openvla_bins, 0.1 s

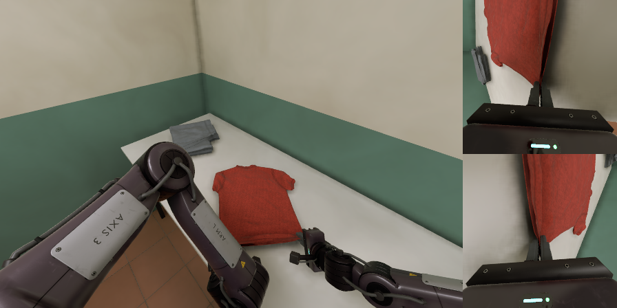R 249 300 634, -8 8 99, -9 -99 7, 3. L -31 322 608, -9 8 99, 9 99 -7, 3. Base. Head 3 39. Camera 659, 0 -77 -63

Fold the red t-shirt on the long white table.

128 130 126 129 128 128 14 128 130 127 129 128 128 0 128 128 128 128 128
